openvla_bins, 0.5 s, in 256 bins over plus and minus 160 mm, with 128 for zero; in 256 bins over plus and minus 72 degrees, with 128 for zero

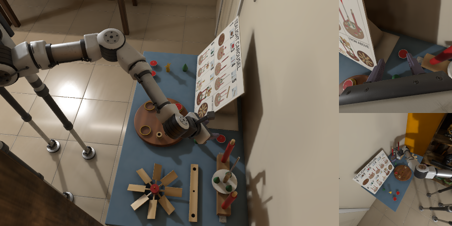R 159 61 960, 62 9 78, 50 73 -48, 58. Base. Camera 940, 0 -54 -84

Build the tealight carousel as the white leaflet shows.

151 147 146 128 124 124 134 128 128 128
